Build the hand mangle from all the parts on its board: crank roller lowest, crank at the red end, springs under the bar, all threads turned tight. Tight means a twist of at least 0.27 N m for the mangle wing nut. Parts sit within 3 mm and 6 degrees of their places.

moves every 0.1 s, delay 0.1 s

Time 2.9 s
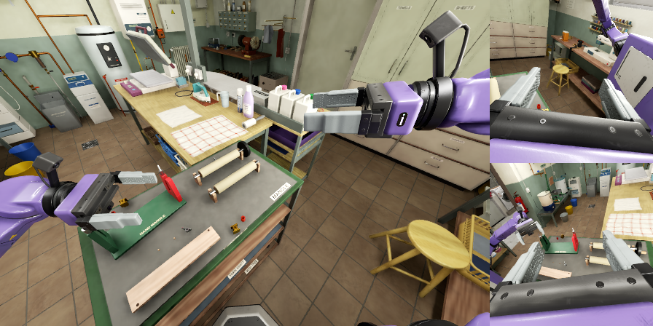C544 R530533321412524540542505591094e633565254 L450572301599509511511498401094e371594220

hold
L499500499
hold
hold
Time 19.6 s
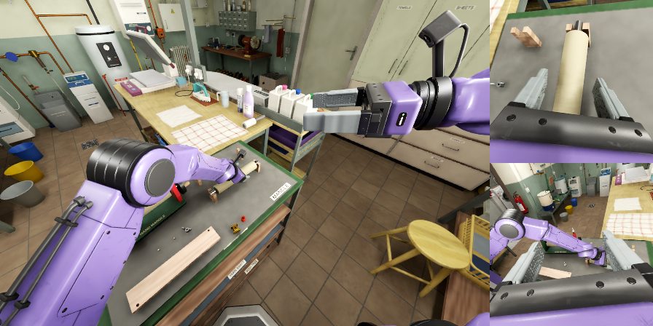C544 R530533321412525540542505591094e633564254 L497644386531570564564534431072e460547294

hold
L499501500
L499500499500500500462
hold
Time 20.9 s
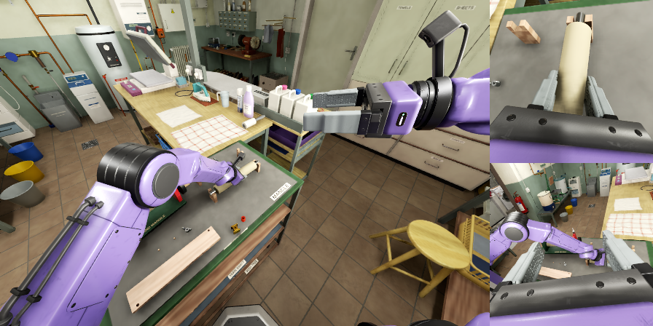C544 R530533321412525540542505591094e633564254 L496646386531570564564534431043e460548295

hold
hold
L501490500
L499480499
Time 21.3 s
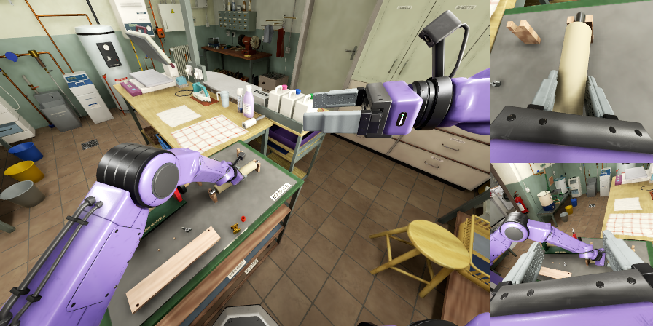C544 R530533321412525540542505591094e633564254 L497646386531570564564534431043e460548295

L493465496499500499500
L483455491498500498500
L467455483495499495500
L454460476493498493500
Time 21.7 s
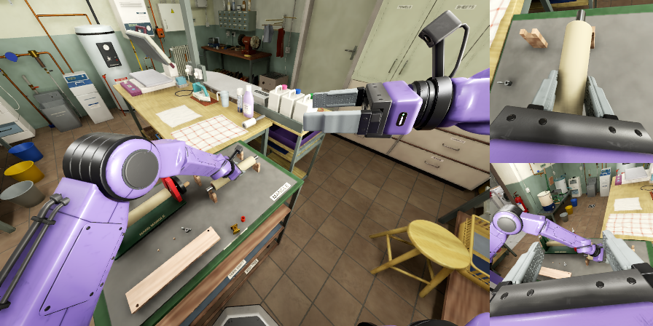C544 R530533321411524540542505591094e633564254 L492634384532571563566531431043e449539292

L444467471492497491500
L441470468491498490500
L441471467491498490500e394505470
L441471468491498490500e399515462
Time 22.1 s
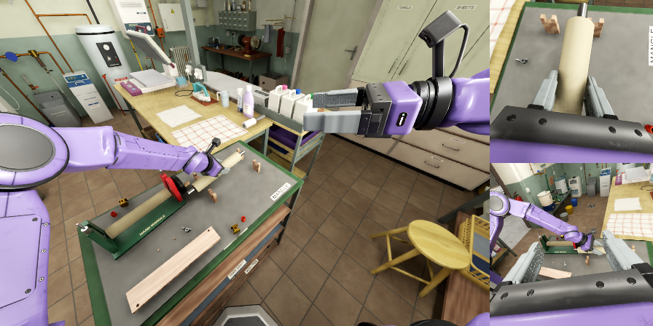C544 R530533321412525540542505591094e634564254 L473624375538573557570517431043e417534285

L440471468491498490500e410521456
L440472468491498490500
L440472468491498490500
L440472468491497490500
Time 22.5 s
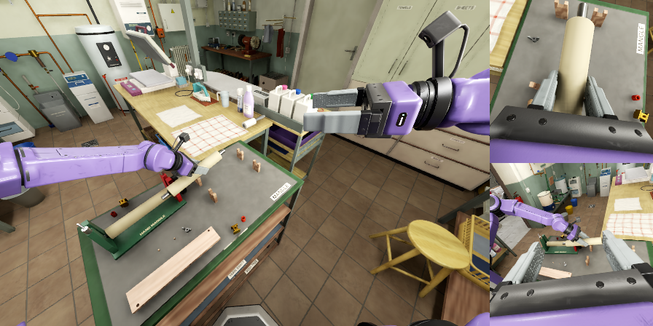C544 R530534321412525540542505591094e634564254 L453615364544574551574503432043e390541270

L440472468491497490500
L440472467491497490500
L441472467490498489500
L441472468490498489500e475529454
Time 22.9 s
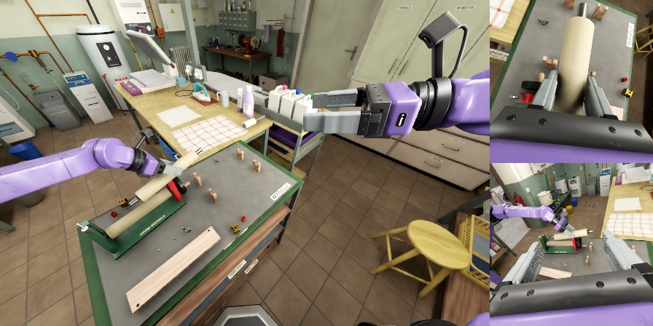C544 R530534321412525540542505591094e634564254 L433606354551573545575487435043e375550252

L441473468490498489500e480532459
L442478469491498490500e483540465
L446497471491498491500e486547472
L453519475492498492500e490546478
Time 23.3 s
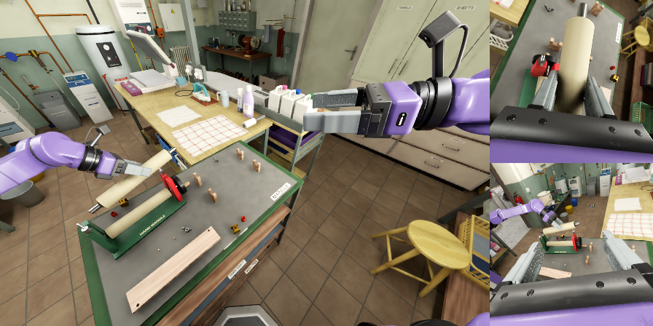C544 R530533321412525540542505591094e634564254 L414599344558571539574472439043e369563239

L468541483
L483551490
L494546496
L499534498
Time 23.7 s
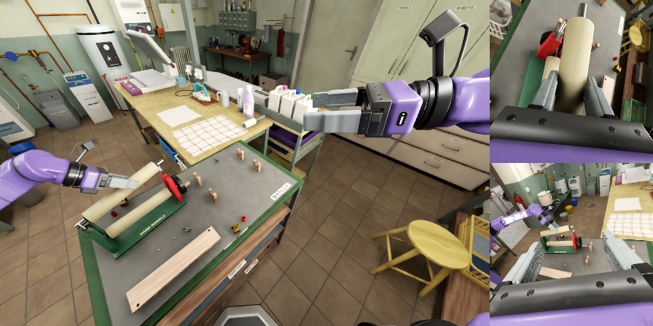C544 R530533321412525540542505591094e634564254 L406613339562570536573466441043e368572235

L500518499
hold
hold
L500500499500499499500
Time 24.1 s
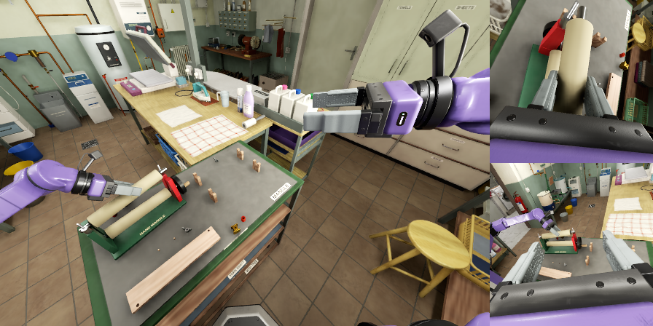C544 R530533321412525540542505591094e634564254 L406618339561571536574466441043e368572236

hold
hold
L501500499498500501500
L501501499497500503500
L501503499496501504500
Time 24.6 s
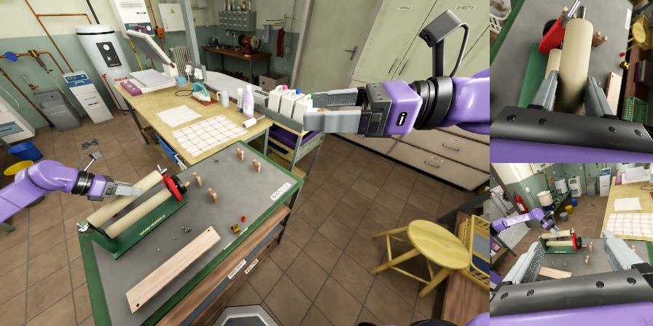C544 R530533321412525540542505591094e634564254 L406619339560572535574466442043e368571237

L501506500496501504500
L500509500
L500511500498500501500
L500512499
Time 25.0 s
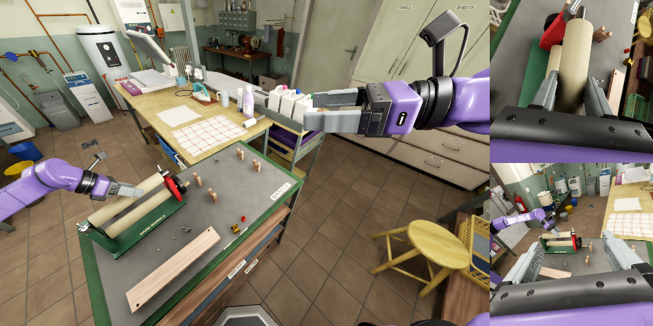C544 R530533321412525540542505591094e634564254 L406622339558575531575466442043e368568239

L500514499
L500521499
L501527499
L501525499
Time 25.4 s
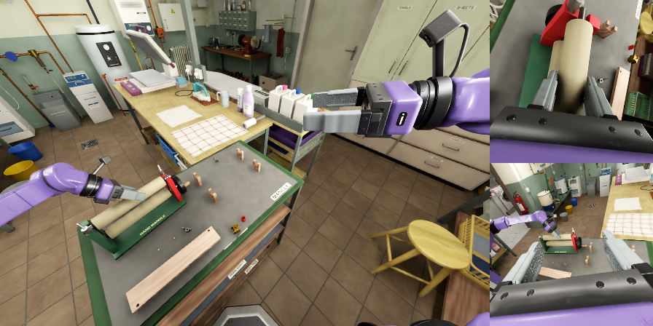C544 R530533321412525540542505591094e634564254 L406629339559575530574466442043e369568241

L501518499
L501510499
hold
hold
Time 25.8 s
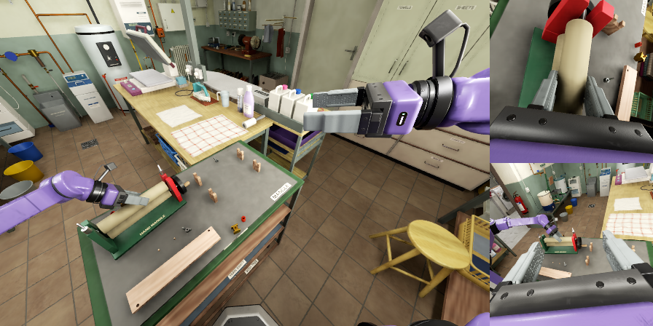C544 R530533321412525540542505591094e634564254 L406633339559575530574466441043e369568242

hold
hold
L501501500499498500511
hold
hold
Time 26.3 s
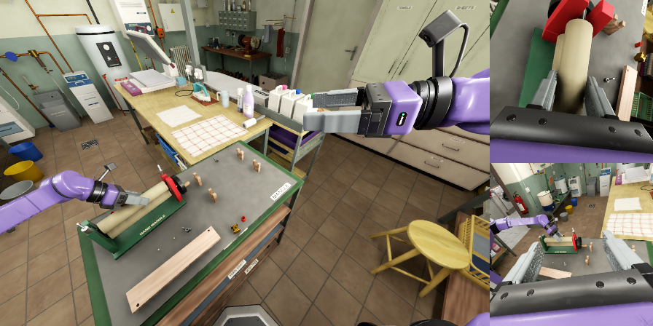C544 R530533321412525540542505591094e634564254 L406634339559575530574466442054e369568242

L500501500500499500500
L498496501
L496489502
L494479505
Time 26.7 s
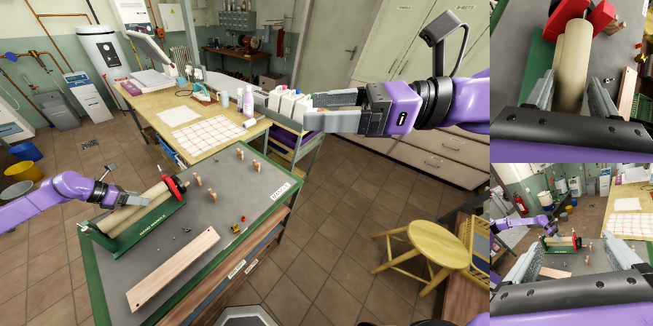C544 R530533321412525540542505591094e634564254 L405633339558575531574466443054e369568242

L492470506
L486468508504502500497
L476473509510504501500
L463488510516507501500
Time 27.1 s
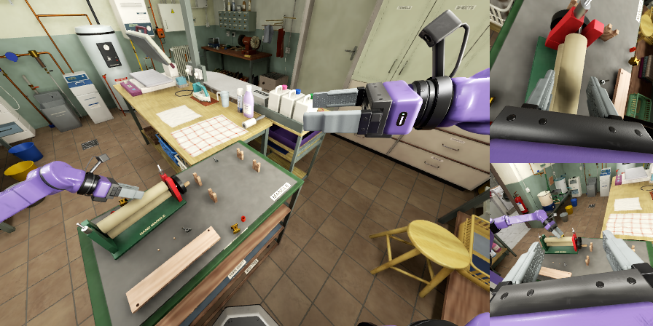C544 R530533321412525540542505591094e633564254 L401623342559574533573468440051e368567241

L452505511520508501500
L444521512521508501500
L442530513521508501500
L446534512520507501500
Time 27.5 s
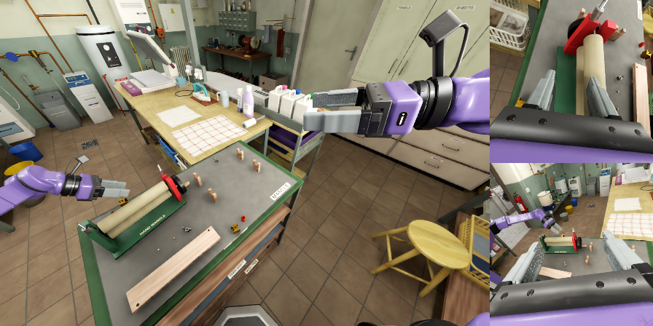C544 R530533321412525540542505591094e634564254 L384627346562566543567484428051e369569243

L456538510518507502500
L469536508515505502500
L482531505510503501500
L492521502506502501500e502512510
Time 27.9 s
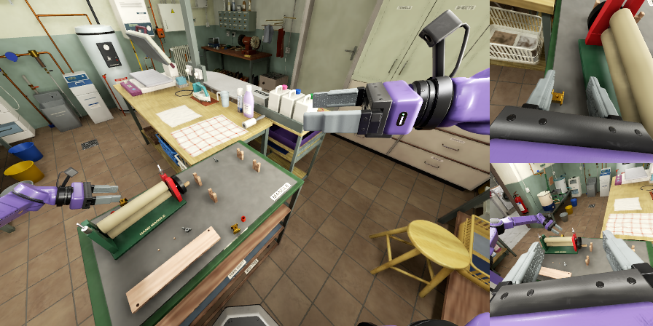C544 R530533321412525540542505591094e634564254 L372639348564558550562498422051e371572252

L497511500
hold
hold
hold
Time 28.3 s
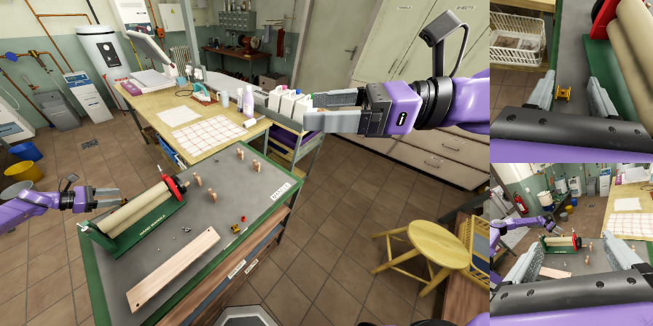C544 R530533321412525540542505591094e633564254 L371641348564557551562500421051e371574253

hold
L499506502500499500500
L497512504
Re500500500 L496521506e505513514
L495526506500499500500e506518516
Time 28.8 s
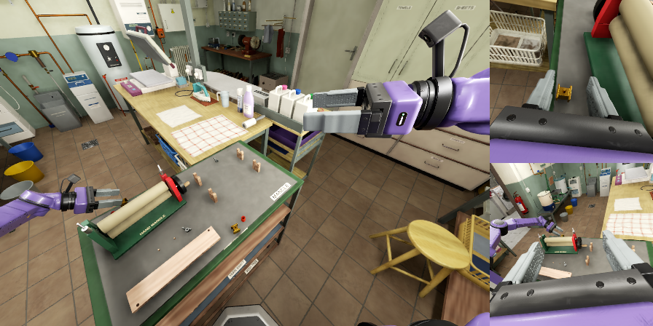C544 R530533321412525540542505591094e633564254 L370645350564557551562500422051e372576256

L496526504e505519513
L498520502500499500500
L499512500
hold
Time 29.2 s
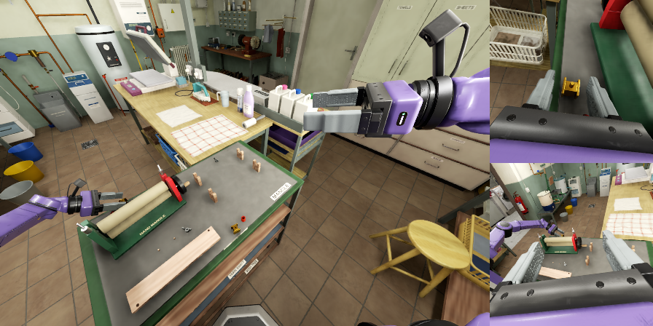C544 R530533321412525540542505591094e634564254 L370652350564557551563500422051e373581259

hold
L500500500500500500460
L500500500500500500460
L500500500500500500460
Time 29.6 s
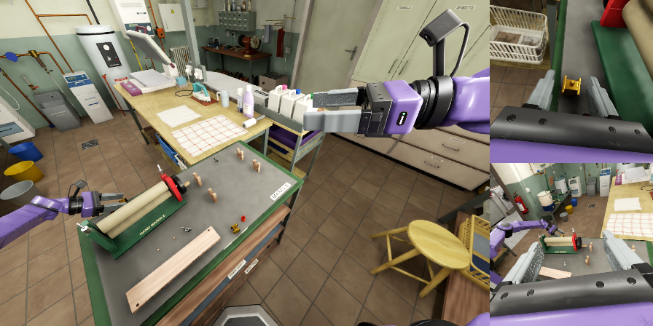C544 R530533321412525540542505591094e633564254 L369652350564557552563500422026e373581259

L500500500500500500474
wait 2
L500491500500499500500
L500480500500496500500e492494482
L500462500500490500500
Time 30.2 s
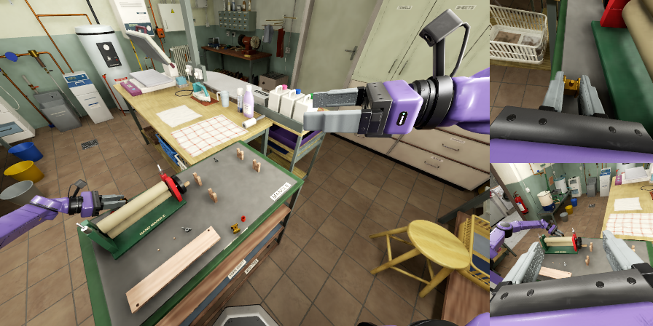C544 R530533321412525540542505591094e634564254 L370650350563558552564500423026e373580257

L501448500500483500500
L505441498500478500500
L509442496500476500500
L514449494501475499500
